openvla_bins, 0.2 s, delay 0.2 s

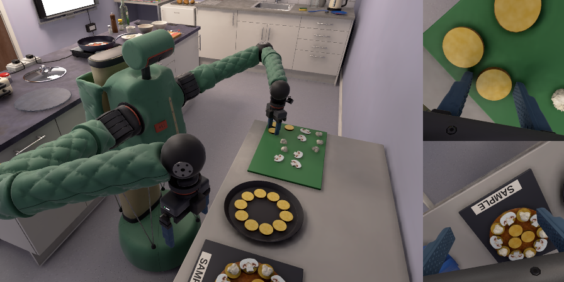R -57 198 671, -1 81 58, 61 -46 65, 110. L 302 -58 1377, -1 81 59, 34 55 -76, 55. Camera 775, 1 -81 -58

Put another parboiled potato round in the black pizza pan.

128 128 128 128 128 128 255 128 128 128 128 128 128 95
